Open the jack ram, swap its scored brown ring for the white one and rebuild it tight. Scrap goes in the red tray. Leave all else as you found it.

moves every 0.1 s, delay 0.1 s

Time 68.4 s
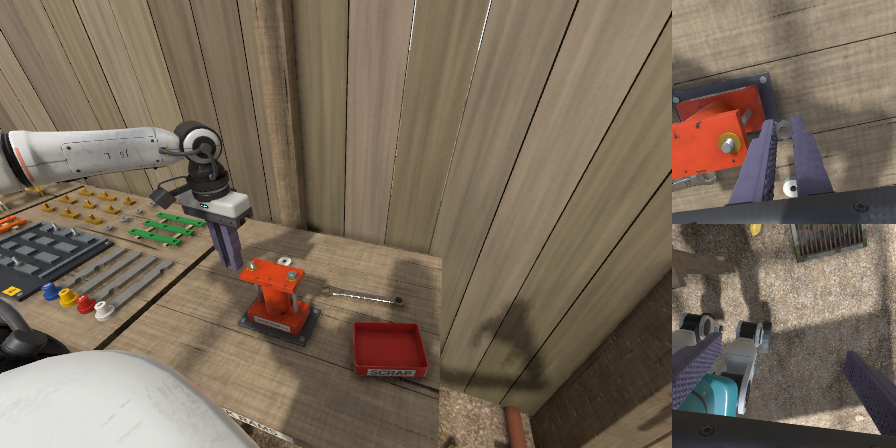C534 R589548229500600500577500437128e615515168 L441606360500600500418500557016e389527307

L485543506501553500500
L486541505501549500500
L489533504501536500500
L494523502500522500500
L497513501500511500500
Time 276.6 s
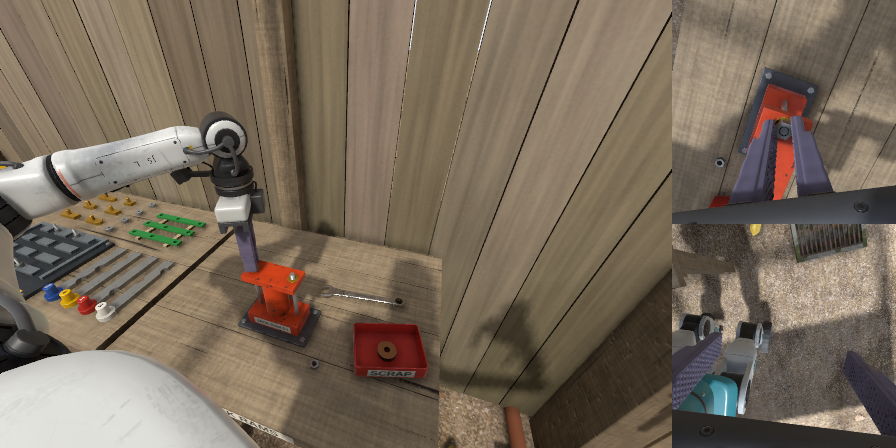C534 R589548229500600500577500437128e615515167 L456596354500600500506500600016e393539314

L501500500500557499500
L501500500500556499500
L501500500500556499500
L501500500500557499500
L501500500500557499500
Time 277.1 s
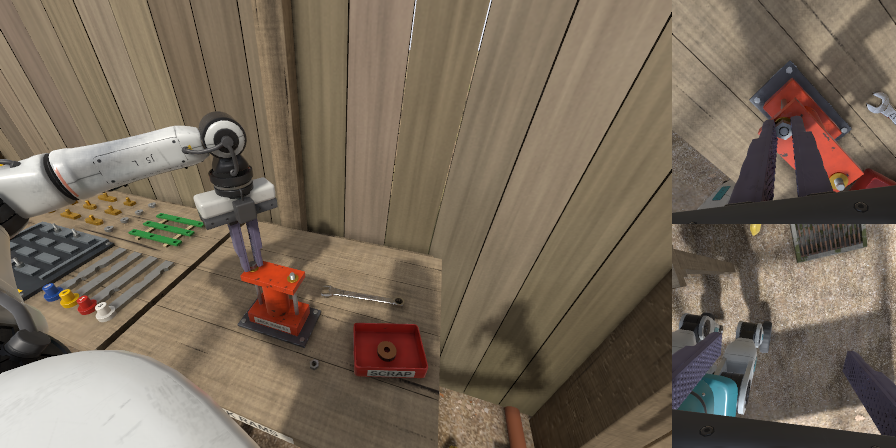C534 R589548229500600500577500437128e615515167 L456596354500600500591500541016e393539314

L501500500500557499500
L501500500500557499500
L501500500500557499500
L501500500500553499510
L500500500500532499500
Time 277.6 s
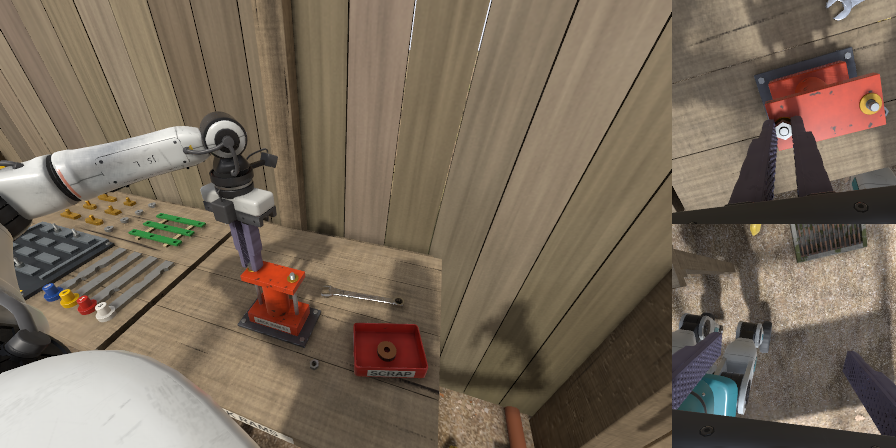C534 R589548229500600500577500437128e615515167 L456597354500600499579500438016e394540315

L500500500500511499500
hold
hold
hold
hold
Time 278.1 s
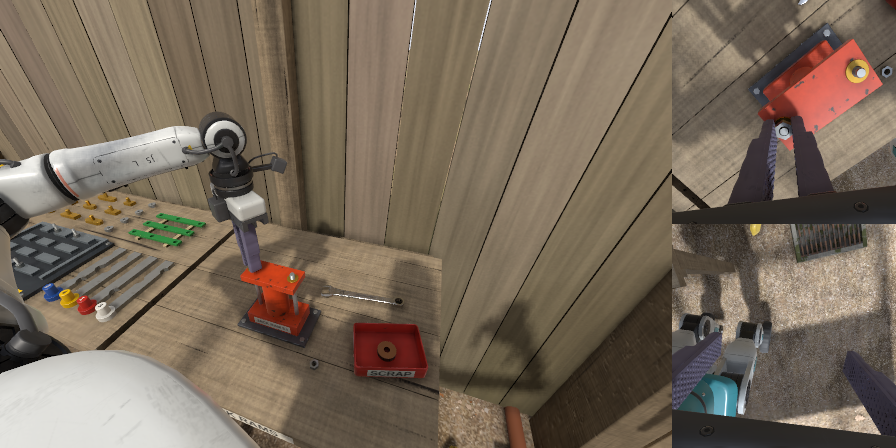C534 R589549229500600500577500437128e615515167 L456597354500600500565500424026e393539314

hold
L500500500500496500500
L500500500500476500500
L500500500500454501500
L500500500500445501500
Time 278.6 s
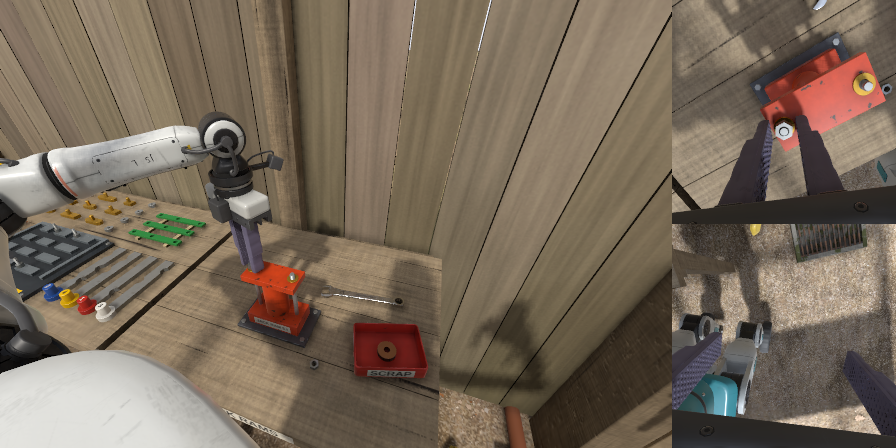C534 R589549229500600500577500437128e615515167 L456597354500600500588500453026e393539314

L500500500500443500500
L500500500500443500500
L500500500499443500500
L500500500499443500500
L500500500500444500500
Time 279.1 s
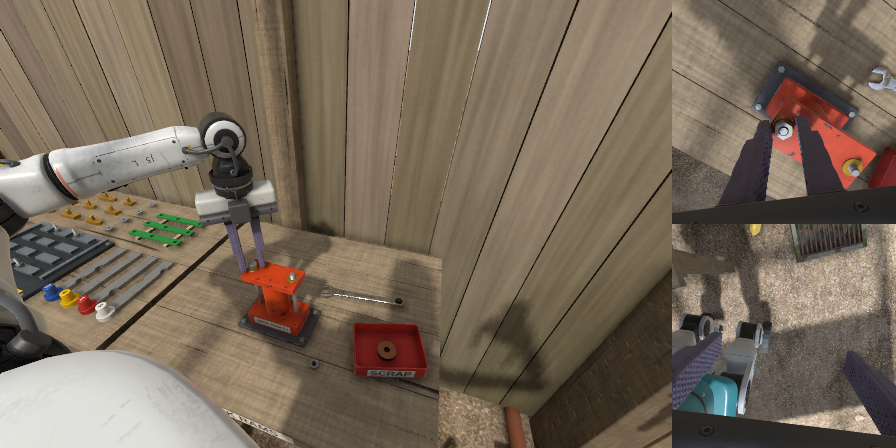C534 R589549229500600500577500437128e615515167 L456597354500600499582500557026e393539314

L500500500500444501500
L500500500500443501500
L501500500500443500500
L501500500500443500500
L500500500500443500500
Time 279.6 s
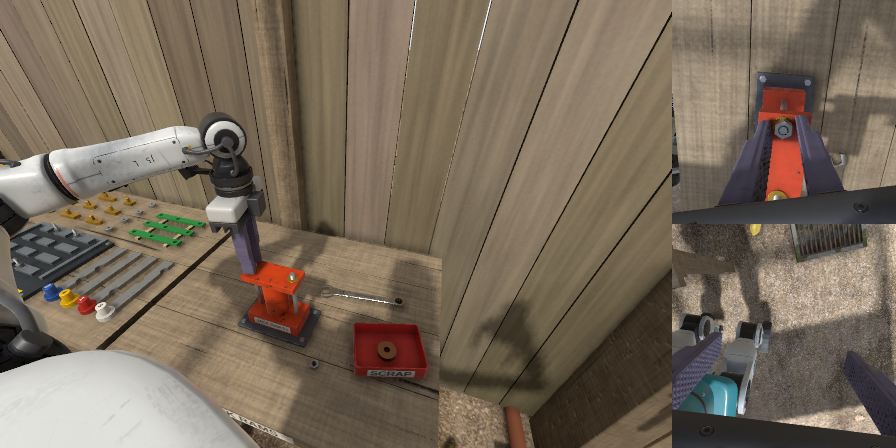C534 R589549229500600500577500437128e615515167 L456597354500600500488500599026e393539314

L500500500500444500500
L500500500499444500500
L500500500500443500500
L500500500500443501500
L500500500499443501500
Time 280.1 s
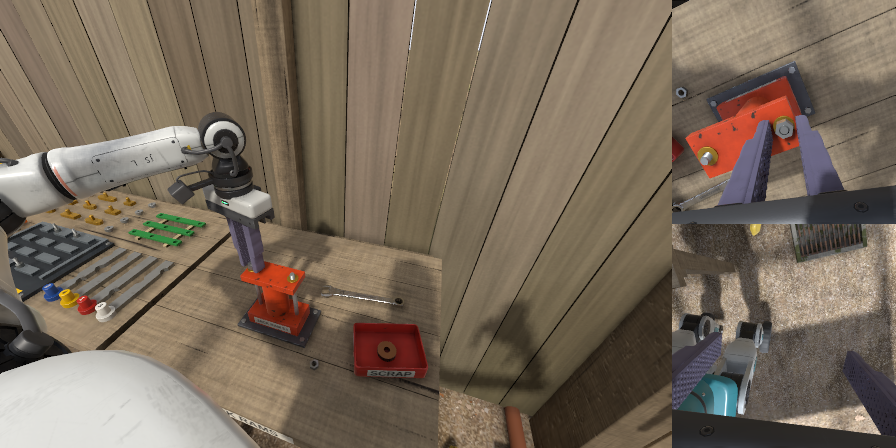C534 R589549229500600500577500437128e615515167 L456597354500600500406500535026e393539314

L500500500500443500500
L500500500500444500500
L500500500500444501500
L500500500499443501500
L500500500499443500500
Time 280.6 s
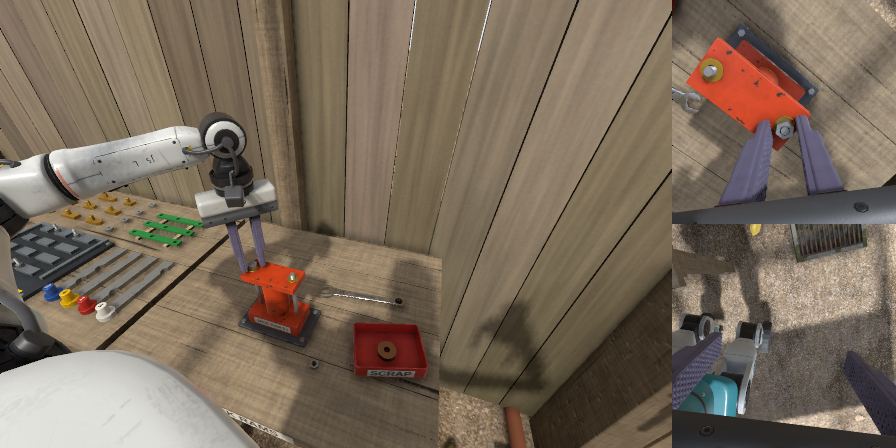C534 R589549229500600500577500437128e615515167 L456597354500600500426500433026e393539314

L500500500500447500474
L500500499500468501500
L500500500500489501500
hold
hold
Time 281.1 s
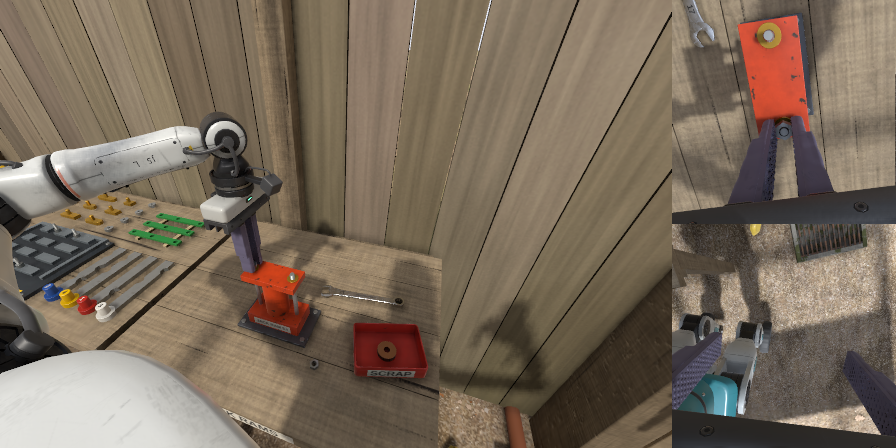C534 R589549229500600500577500437128e615515167 L456597354500600500468500405016e394540314

hold
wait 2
L500500500500524499500
L500500500500549499500
L500500500500556499500
L500500501500556499500
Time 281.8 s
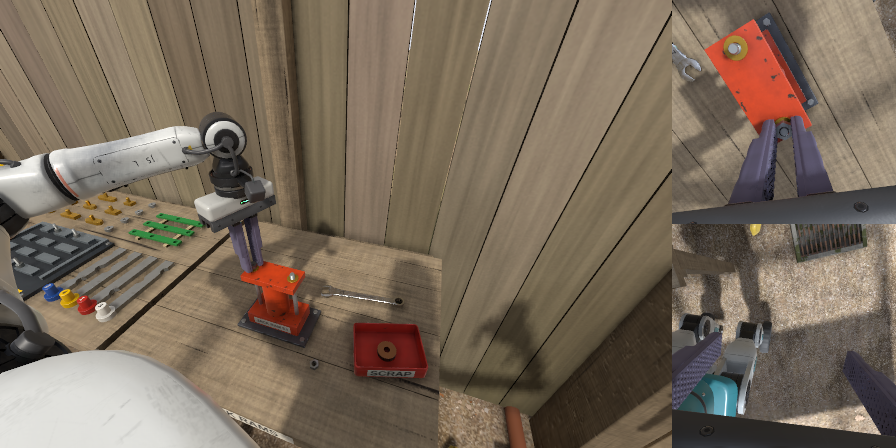C534 R589549229500600500577500437128e615515167 L456597354500600499421500439016e393539314

L500500501501557499500
L500500501501557499500
L501500501501557499500
L501500501501557499500
L501500501500557499500
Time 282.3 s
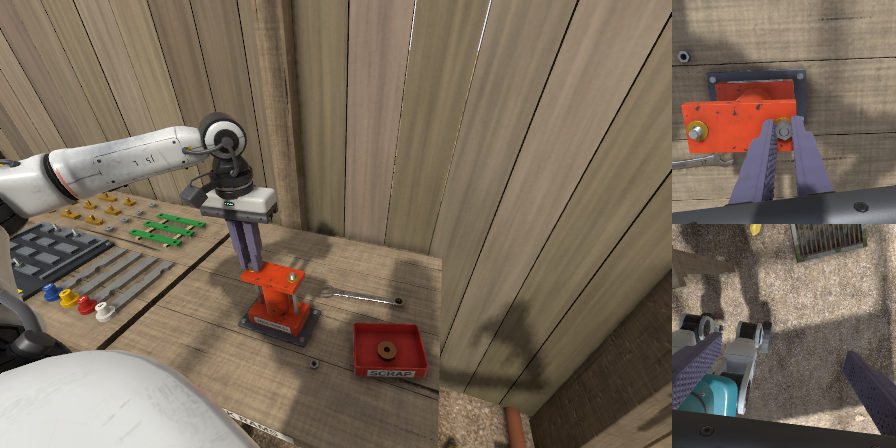C534 R589548229500600500577500437128e615515167 L456597354500600500409500542016e393539314

L501500501500556499500
L501500501500556499500
L501500501500557499500
L502500501500557499500
L502500500500557498500
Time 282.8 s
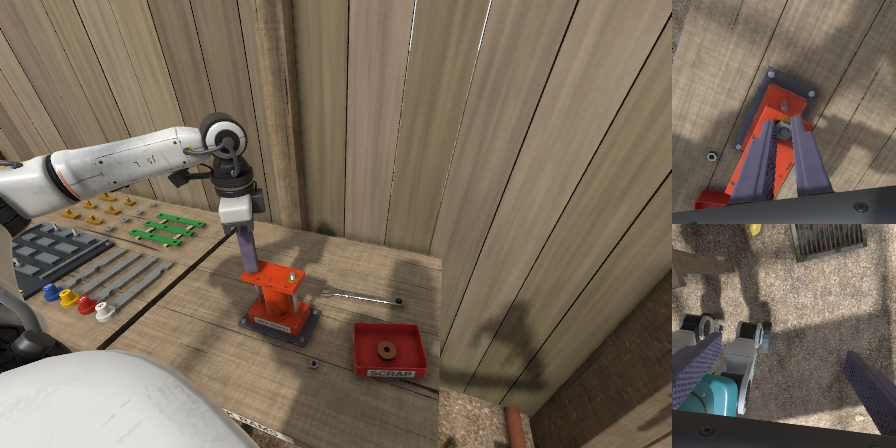C534 R589548229500600500577500437128e615515167 L456597354499600500495500600016e394540315

L502500500500557498500
L502500500500557499500
L502500500500557499500
L502500500500557499500
L501500499500557499500
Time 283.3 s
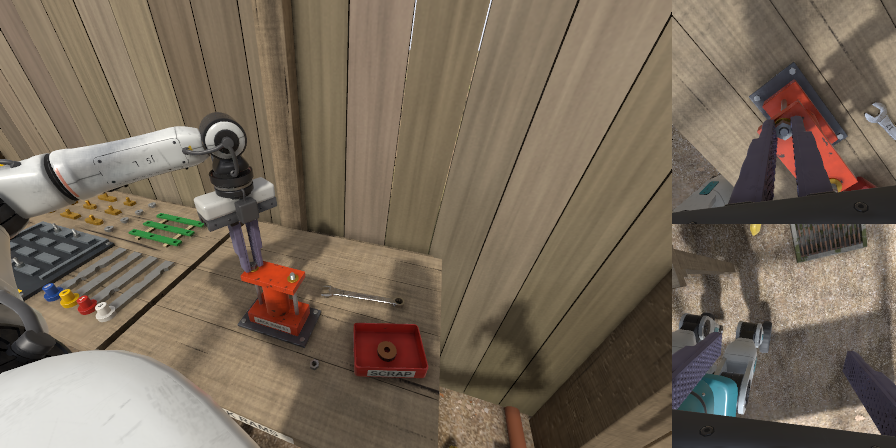C534 R589548229500600500577500437128e615515167 L456597355499600500586501550016e394539314

L501500499500556499500
L501500499500556499500
L501500499500557499500
L501500499500557499500
L501500499500553500510
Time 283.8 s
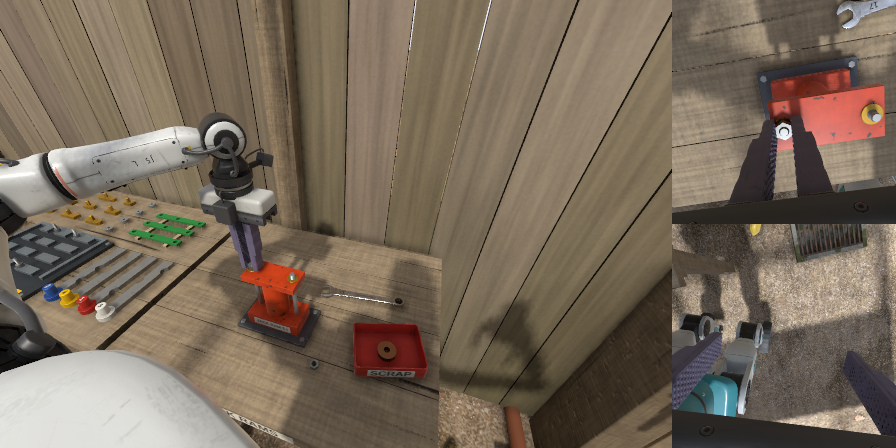C534 R589549229500600500577500437128e615515167 L456597354500600500585500447016e393539314

L500500499500533500500
hold
hold
L500500500
L500500500500500500500
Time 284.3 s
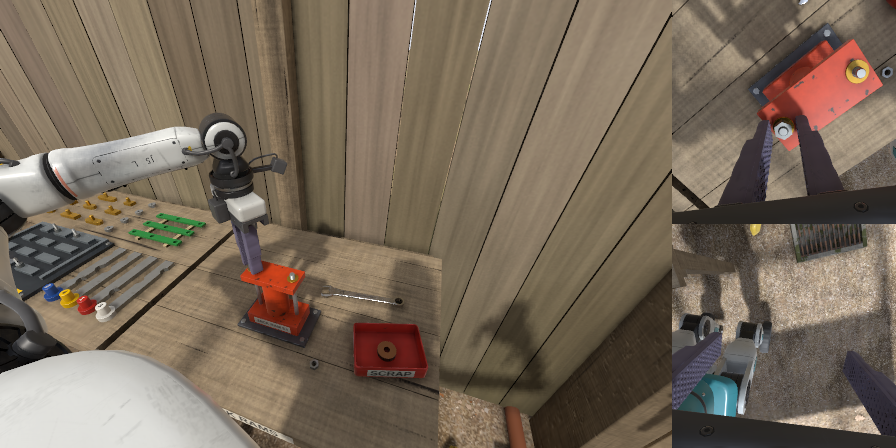C534 R589549229500600500577500437128e615515167 L456597354500600500566500425026e393539314

L500500500500496500500
L500500500500476500500
L500500500500454500500
L500500500499445500500
L500500500499444500500
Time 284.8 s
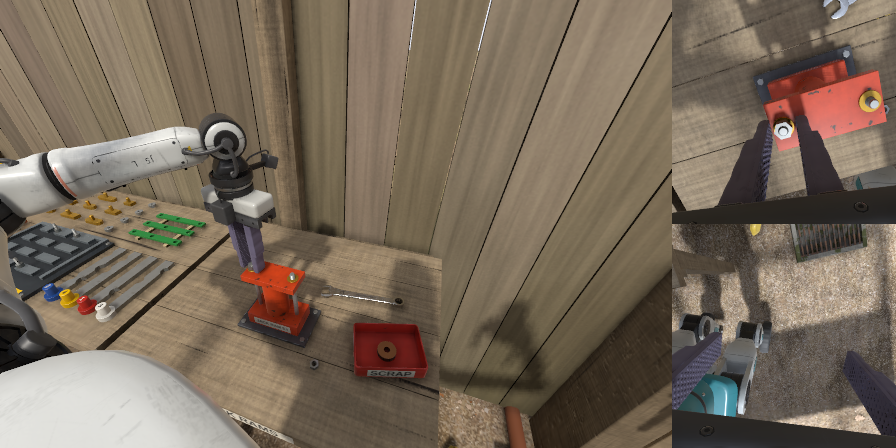C534 R589549229500600500577500437128e615515167 L456597354500600499599500484026e393539314

L500500501500443500500
L500500500500443501500
L500500500500443501500
L500500500500443500500
L500500500500444500500
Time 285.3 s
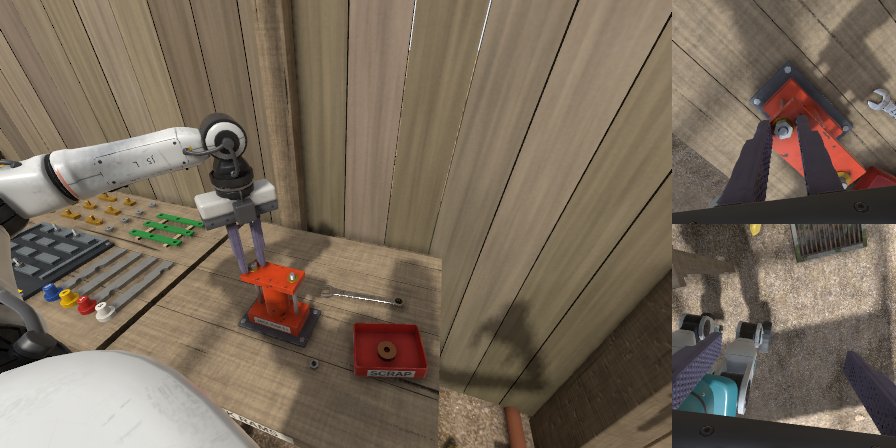C534 R589549229500600500577500437128e615515167 L456597354500600500568500573026e393539314

L500500500499444500500
L501500500499443500500
L500500500500443500500
L500500500500443501500
L500500500500443501500
